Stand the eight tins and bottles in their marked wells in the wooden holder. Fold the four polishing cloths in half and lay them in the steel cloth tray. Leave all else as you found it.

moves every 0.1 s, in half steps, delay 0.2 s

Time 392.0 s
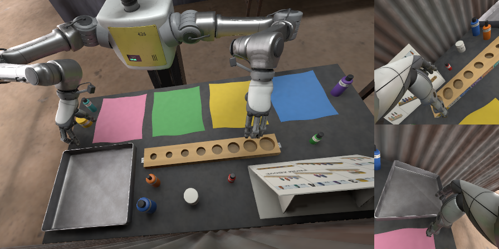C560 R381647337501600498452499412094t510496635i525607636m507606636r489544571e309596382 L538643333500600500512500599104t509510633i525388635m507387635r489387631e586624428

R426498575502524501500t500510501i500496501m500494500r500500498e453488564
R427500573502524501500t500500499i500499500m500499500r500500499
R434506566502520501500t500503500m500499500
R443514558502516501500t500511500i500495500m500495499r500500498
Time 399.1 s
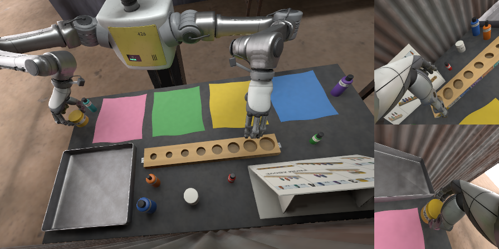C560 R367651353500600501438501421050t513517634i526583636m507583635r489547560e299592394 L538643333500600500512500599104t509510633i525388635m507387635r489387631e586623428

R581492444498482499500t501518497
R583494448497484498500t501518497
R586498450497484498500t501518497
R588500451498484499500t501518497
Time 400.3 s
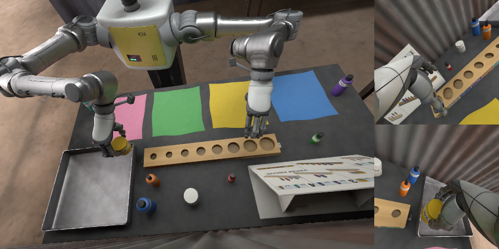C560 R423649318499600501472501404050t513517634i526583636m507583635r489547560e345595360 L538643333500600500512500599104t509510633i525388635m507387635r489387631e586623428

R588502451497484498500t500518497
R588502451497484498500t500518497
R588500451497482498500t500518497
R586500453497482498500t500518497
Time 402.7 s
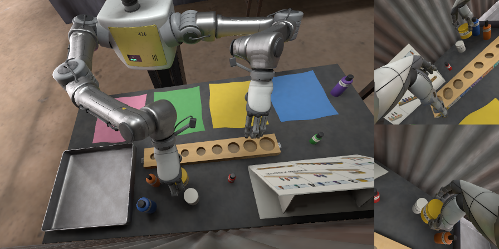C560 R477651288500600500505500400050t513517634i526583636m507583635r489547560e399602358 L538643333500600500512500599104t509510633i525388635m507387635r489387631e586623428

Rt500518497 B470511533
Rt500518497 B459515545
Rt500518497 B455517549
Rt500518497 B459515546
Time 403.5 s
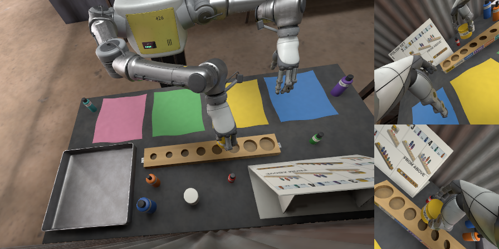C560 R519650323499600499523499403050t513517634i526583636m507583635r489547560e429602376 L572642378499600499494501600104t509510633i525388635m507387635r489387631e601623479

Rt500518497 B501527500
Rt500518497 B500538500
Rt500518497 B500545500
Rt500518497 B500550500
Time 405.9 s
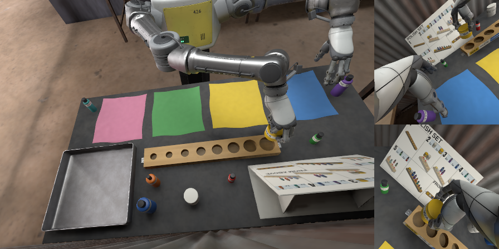C560 R562651326500600500524500403050t513517634i526583636m507583635r489547560e473602380 L614643382500600500493500600104t509510633i525388635m507387635r489387631e643623485

R496552499t500518497
R497550500t500518497
R496544502t500518497
R496536502t500518497
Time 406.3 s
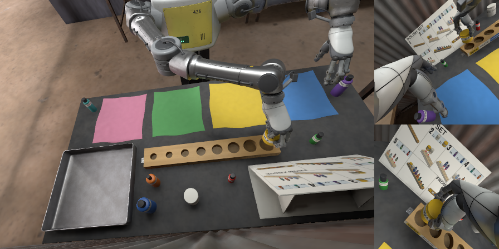C560 R562661325500600500524500403050t513517634i526583636m507583635r489547560e473607379 L614643382500600500493500600104t509510633i525388635m507387635r489387631e643623485

R498526503t500518497
R498516503t500518497
R498506503t500518497m500491498
Rt500518497
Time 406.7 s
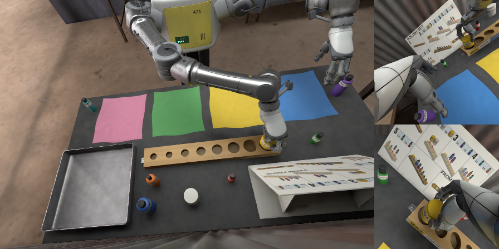C560 R562669325500600500524500403050t513517634i526583636m507583635r489547560e473611379 L614643382500600500493500600104t509510633i525388635m507387635r489387631e643623485

Rt500518497
Rt500518497
Rt500518497
Rt500518497
R499498502t500518497
R499500502t499518497
R499502504t499518497
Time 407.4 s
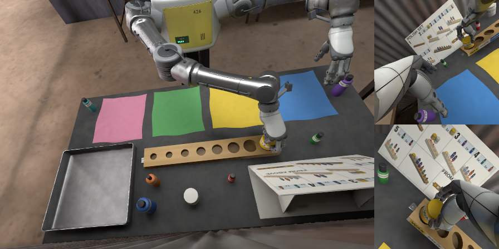C560 R562671325500600500524500403050t513517634i526583636m507583635r489547560e473612379 L614643382500600500493500600104t509510633i525388635m507387635r489387631e643623485

R498506503t499518497
R498508503t499518497
R496510502t499518497
R496510502t499518497
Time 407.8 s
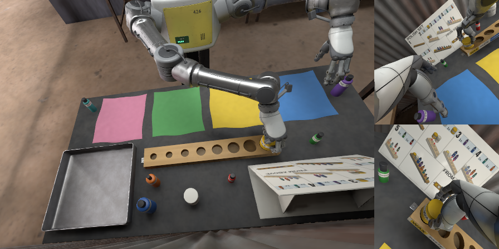C560 R562672325500600500524500403050t513517634i526583636m507583635r489547560e473613379 L614643382500600500493500600104t509510633i525388635m507387635r489387631e643623485

R496510502t499518497
R496510502t499518497
R498508503t499518497
R498508503t499518497
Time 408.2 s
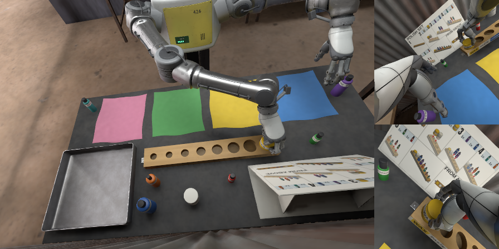C560 R562675325500600500524500403050t513517634i526583636m507583635r489547560e473614379 L614643382500600500493500600104t509510633i525388635m507387635r489387631e643623485

R498506503t499518497
R499504502t499518497
Rt499518497
Rt499518497i499491498
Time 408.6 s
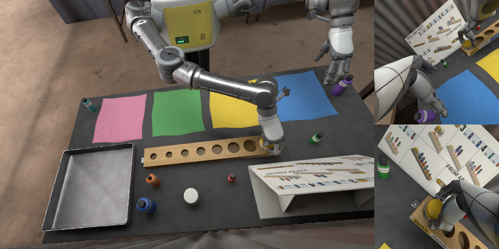C560 R562677325500600500523500403050t513517634i526583636m507583635r489547560e473615379 L614643382500600500493500600104t509510633i525388635m507387635r489387631e643623485

Rt499518497
Rt499518497
Rt499515498i499493499m500493498
Rt500506500i500497500m500497500
Rt500499500i500501500m500501500
hold
R496500502i500501500m500501500
Rt500499500i500501500m500501500
Rt500498500i500503500m500503500
Rt499494500i500507500m500506500r500499503
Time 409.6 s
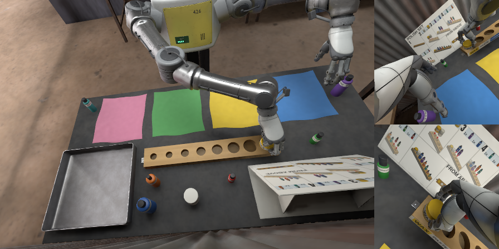C560 R562678325500600500524500403054t513515634i526584635m507585636r489547560e474616379 L614643382500600500493500600104t509510633i525388635m507387635r489387631e643623485

Rt499492500i500509500m500509500r500499505
Rt499495500r500499506
Rr500499506
Rr500499505
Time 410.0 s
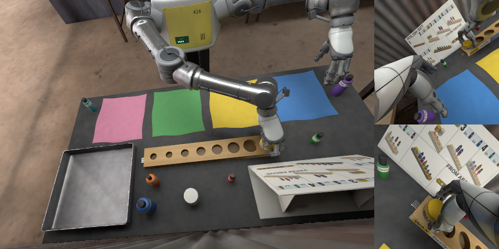C560 R562678325500600500524500403066t512509634i526591635m507591636r489546563e473616379 L614643382500600500493500600104t509510633i525388635m507387635r489387631e643623485

Rr500498504
Rr500498503
hold
Rr500500501
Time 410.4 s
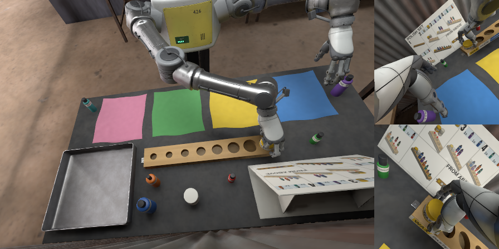C560 R562678325500600500524500403071t511507634i526594635m507595636r489545570e473616379 L614643382500600500493500600104t509510633i525388635m507387635r489387631e643623485

hold
R498496503
R498490503
R498482503
R498468503
R496456502
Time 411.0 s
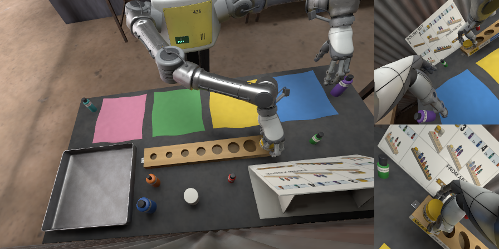C560 R562677325500600500524500403071t511507634i526594635m507595636r489544571e473615379 L614643382500600500493500600104t509510633i525388635m507387635r489387631e643623485

R487448498
R476444496500502500500
R458450490500504500500
R437462483500508500500
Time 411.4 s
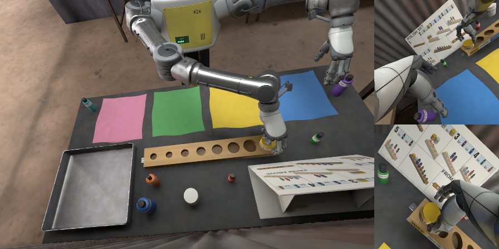C560 R562669325500600500523500403071t511507634i526594635m507595636r489544571e472611379 L614643382500600500493500600104t509510633i525388635m507387635r489387631e643623485

R420474476500510500500e438494477
R407480472502510501500
R404484470503510500500
R404486467500510500500i500501500
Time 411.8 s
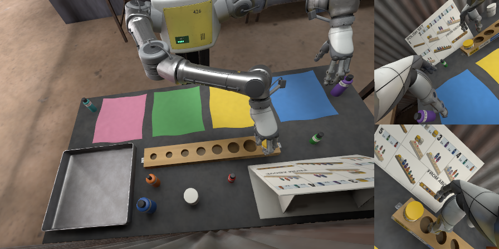C560 R549660321500600499518499402071t511507634i526594635m507595636r489544571e461606375 L614642382500600500493500600104t509510633i525388635m507387635r489387631e643623485

R407490462500510500500
R410492454502510501500
R416496446502510501500
R419500441500510500500t500499500
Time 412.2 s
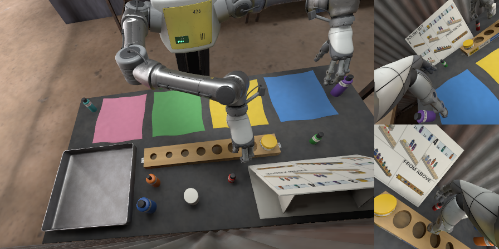C560 R529658313501600499511499401072t511507634i526595635m507595636r489544571e443604371 L614642382500600500493500600104t509510633i525388635m507387635r489387631e643623485

R421502438500508500500
R421502435500508500500
R421502435500510500500
R420504437499510502500m500501500
